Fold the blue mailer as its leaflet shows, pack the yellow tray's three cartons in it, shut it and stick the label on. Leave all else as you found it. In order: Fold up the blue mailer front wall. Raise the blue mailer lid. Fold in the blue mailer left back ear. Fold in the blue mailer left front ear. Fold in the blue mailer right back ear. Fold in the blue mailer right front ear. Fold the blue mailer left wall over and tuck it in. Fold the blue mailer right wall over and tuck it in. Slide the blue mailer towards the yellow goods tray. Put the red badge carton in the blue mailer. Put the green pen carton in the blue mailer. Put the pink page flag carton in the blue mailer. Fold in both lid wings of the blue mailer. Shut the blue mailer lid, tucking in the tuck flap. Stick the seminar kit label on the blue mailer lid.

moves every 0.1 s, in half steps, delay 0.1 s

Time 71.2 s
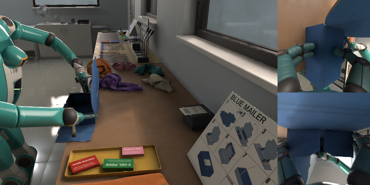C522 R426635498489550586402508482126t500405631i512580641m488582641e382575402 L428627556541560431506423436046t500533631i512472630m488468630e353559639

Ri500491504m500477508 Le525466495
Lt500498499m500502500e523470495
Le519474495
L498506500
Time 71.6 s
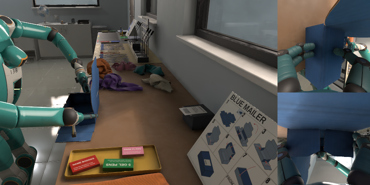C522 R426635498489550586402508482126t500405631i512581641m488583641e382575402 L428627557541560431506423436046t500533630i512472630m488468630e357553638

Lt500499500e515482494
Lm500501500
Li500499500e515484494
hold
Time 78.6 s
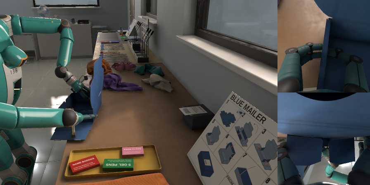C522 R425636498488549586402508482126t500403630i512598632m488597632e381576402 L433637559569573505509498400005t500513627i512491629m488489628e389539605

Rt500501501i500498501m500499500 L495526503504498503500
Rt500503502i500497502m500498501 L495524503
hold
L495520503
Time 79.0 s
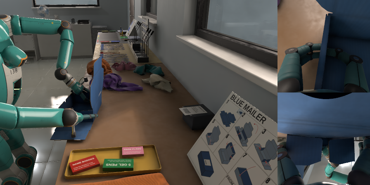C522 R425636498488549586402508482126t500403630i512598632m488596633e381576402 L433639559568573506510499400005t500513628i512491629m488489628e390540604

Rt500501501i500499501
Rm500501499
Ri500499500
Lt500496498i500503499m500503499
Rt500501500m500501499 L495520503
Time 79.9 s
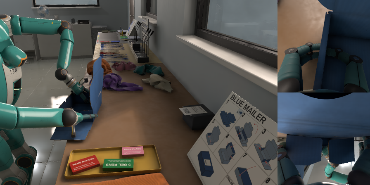C522 R425636498488549586402508482126t500403629i512598631m488597632e381576402 L433640559567574506510500400006t500512627i512490629m488489629e390541604

Rt500501501i500498501m500500501 Li500503499
Rt500503503i500496503m500497502 L497524506501502496500
Rt500504503
hold
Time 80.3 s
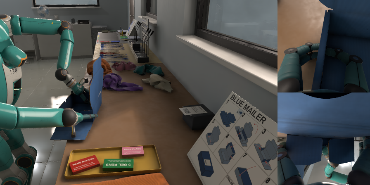C522 R425635498488549586402508482126t500403630i512598632m488596633e381576402 L432640559566575507510500401006t500512627i512489629m488488629e390541603

Ri500497502 L497522506
R507496491494508499500t500501501i500499501 Lt500494497i500507497m500506497
R514490472484524502500t500499500i500501500m500501500 L497518506t500491495i500509496m500509496
R517480440479526503500t500497497i500502498m500503498
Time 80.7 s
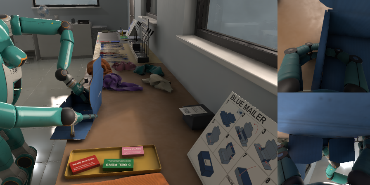C522 R427635495496554584401507490126t500404631i512598632m488596633e381572398 L432640559566575507510501401005t500511627i512489629m488488629e390541603

R511474407477512505500t500495496i500502498m500504497 L497516506t500490494i500511495m500510495
R499468395471504504500t500495496i500503498m500505497
R484464401465504505500t500496497i500503498m500504497
R471466419463504505500t500498498
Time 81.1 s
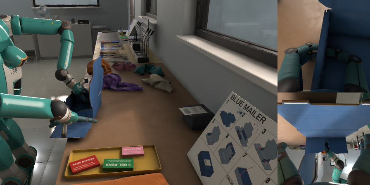C522 R426628474500571570400503497126t500399627i512602629m488601630e377553387 L432640559566574507510500400005t500511627i512489629m488489629e390541603

R466470439467504505500m500501499
R475480462479504503500
R488492486
R498500498498498502500
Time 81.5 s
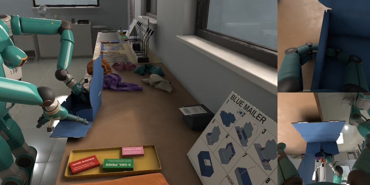C522 R421624464500582558400501500126t500398626i512602629m488602629e374541383 L432640559566574507510500400005t500511627i512489629m488489629e390541603

hold
R502500502
hold
Rt500501501i500499501m500498501
Rt500508507i500492506m500491507
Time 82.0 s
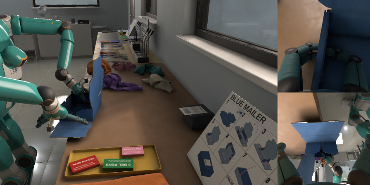C522 R421624464499582557400500499126t500398626i512602629m488602629e375541383 L432640559566574507510500400005t500511627i512489629m488489629e390541603

Rt500517514i500482513m500482513
Rt500523517i500476515m500476515
Rt500520513i500479512m500480512
Rt500512507
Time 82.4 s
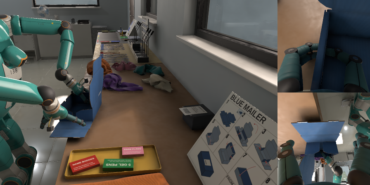C522 R421624464499582557400500499126t500417641i512583642m488583642e375541383 L432640559566574507510500400005t500511627i512489629m488489629e390541603

hold
Ri500498501
hold
L497516506503498496500
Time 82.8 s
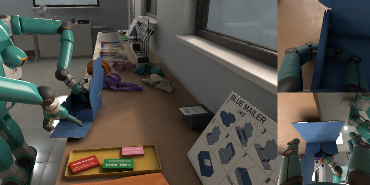C522 R421624464499582557400500499126t500425645i512574647m488575647e375541383 L432640559566574507510500400005t500511627i512489629m488489629e390541603

L497516506505494497500
L497516506507492495500
L497516506509492495500
L497516508508492497500
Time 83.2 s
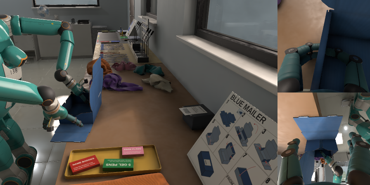C522 R421624464499582557400500499126t500425645i512574647m488574647e375541383 L432640559567574512514504401005t500512627i512490629m488488629e391542601

L497516508506492499500
hold
L497516506
hold
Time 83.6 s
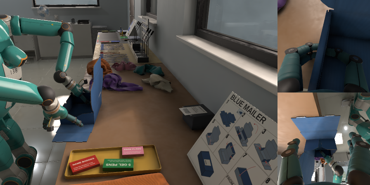C522 R421624464499582557400500499126t500425645i512574647m488574647e375541383 L433641559567572517517507402005t500512627i512490629m488488629e392543598

hold
R494504501499490494500t500505500i500495500m500494500
R488506502498480486500t500512500i500488500m500488500
R485506504497478481500t500512500i500489500m500489500
R485506504497478481500t500510499i500490499m500490499
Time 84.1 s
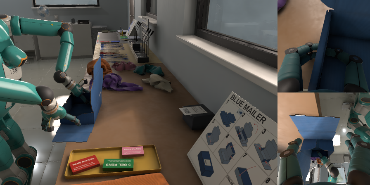C522 R419625465500582557401507489115t500433646i512565647m488565647e374541383 L433641559567572517517507402005t500512627i512490629m488488629e392543598

R483506504498476484500t500507500i500489500m500489500
R484506502498476484500t500505500i500489500m500489500
R486506502496478483500t500505500i500488500m500488500
R485506504496478483500t500506500i500489498m500489498
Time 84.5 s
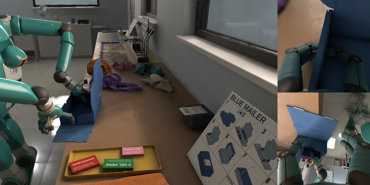C522 R415626465501584555406520472093t500442646i512553647m488553647e373541382 L433641559567572517517507402005t500512627i512490629m488488629e392543598

R485504504498476484500t500507500i500489494m500489494
R486504502499476482500t500508500i500488488m500488488
R485506504499478482500t500509498i500488486m500488486
R483506504496478483500t500509494i500496493m500496493
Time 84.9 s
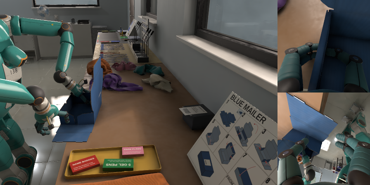C522 R412627466503584554416532455069t500451646i512536638m488536638e371541381 L433641559567572517517507402005t500512627i512490629m488488629e392543598

R483506504496478483500t500509491i500497495m500497495
R486506502498476484500t500510488
R486506502498476484500t500510492i500499499m500499499
R485506504497478481500t500509500i500495498m500495498
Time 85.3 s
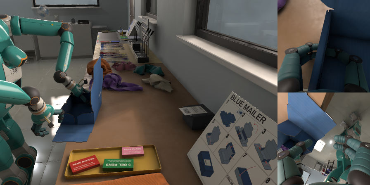C522 R408628466505585553431541441050t500464635i512532631m488531631e370541381 L433641559567572517517507402005t500512627i512490629m488488629e392543598

R483506504496478483500t500499501i500500499m500500499
R484506502498478484500t500500497i500500499m500500499
R486506502498476484500t500503496i500497499m500497499
R485506504496476483500t500499497i500501501m500501501
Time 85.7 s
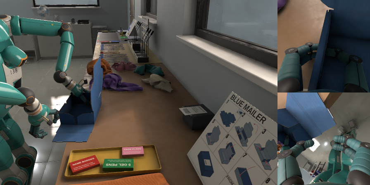C522 R404629467508585552451549428044t500468631i512530630m488530630e369541380 L433641559567572517517507402005t500512627i512490629m488488629e392543598

R485506504497478481500t500499498i500501501m500501501e500496500
R483506504499478482500e496496497
R485506504498478484500t500500499i500501500m500501500
R485506504498476484500
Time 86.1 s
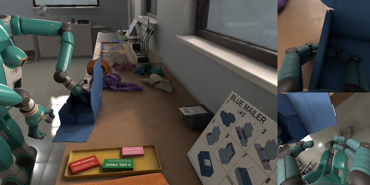C522 R401631467511585552469553421046t500468630i512531631m488530631e368540380 L433641559567572517517507402005t500512627i512490629m488488629e392543598

R484506502496476483500
R484506502496478483500
R485506504498478484500
R487512504499480482500
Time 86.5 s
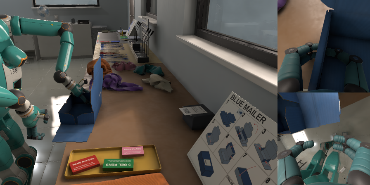C522 R397632468513584552493553416046t500468629i512531631m488531631e366542379 L433641559567572517517507402005t500512627i512490629m488488629e392543598

R496544514495492479500e484562500
R507574521493506479500e475612509
R520566519494510485500e482594514
R531540510e504548517
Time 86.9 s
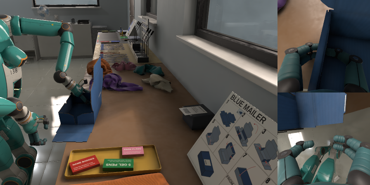C522 R397643471523584550501551414046t500468629i512531631m488531631e363554380 L433641559567572517517507402005t500512627i512490629m488488629e392543598

R548516507e522512515
R558504504500502500500e534496515
R548484501
R524472501
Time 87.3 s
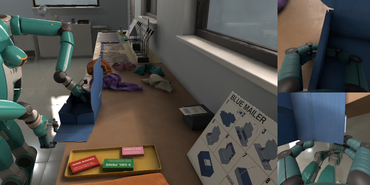C522 R408644472525584549500550414046t500468629i512531631m488531631e369558383 L433641559567572517517507402005t500512627i512490629m488488629e392543598

R516454504495498503500
R521440509493494509500
R523428521490492517500
R521418539487490522500
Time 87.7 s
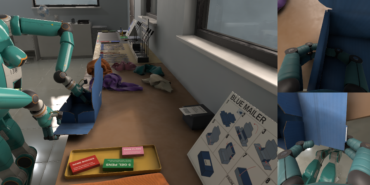C522 R412632474518587545500546411047t500468629i512532631m488531631e375549385 L433641559567572517517507402005t500512627i512490629m488489629e392543598

R524418560487490522500
R530428575487490518500
R528444589488492514500e584496579
R522458598490494511500i500498500e582502590
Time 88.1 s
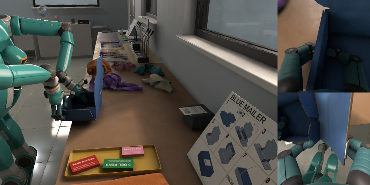C522 R417616489503593537501537407047t500468629i512532631m488532631e392546398 L433641559567572516517506402005t500512627i512489629m488489629e392543599

R513476597493498507500
R505490590i500498499m500498499
R503500565
R503504539502500498500m500497499
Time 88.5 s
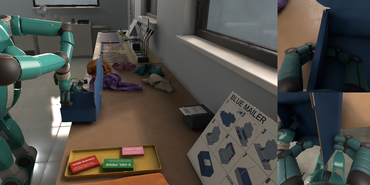C522 R418613507499594533500533406048t500468629i512532631m488533631e403548414 L433641559567572517518507402005t500512627i512489629m488489629e392543599

R507498495511502495500
R510488445521504491500i500497500
R513492405530506488500i500499500m500496500
R514506385536506489500
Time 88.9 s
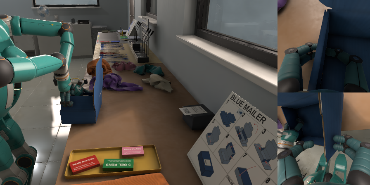C522 R420611498506588546500546411045t500468629i512530630m488530630e393547400 L433641559567572517517507402005t500512627i512490629m488489629e392543598

R512520385538506489500i500501500
R509528392538506489500m500501500
R510532402534508491500
R512532413529508494500
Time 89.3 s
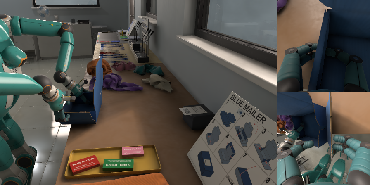C522 R423615476514574566500567426045t500468629i512530630m488529630e375544384 L433641559567572517518507402005t500512627i512490629m488489629e392543598

R509524435521504495500m500501500
R504510470
R503502496502500498500
hold
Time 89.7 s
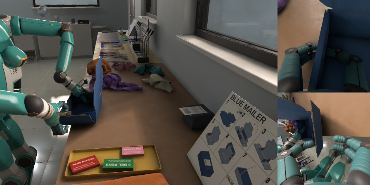C522 R424619465519564574501575434046t500468629i512531630m488530630e363547378 L433641559567572518518508402005t500512627i512490629m488489629e392543598

hold
R520504491508496501500t500510500i500492500m500492500 Lm500509497
R537510483514494500500t500513500i500489500m500488500
R528526488516496498500i500489500
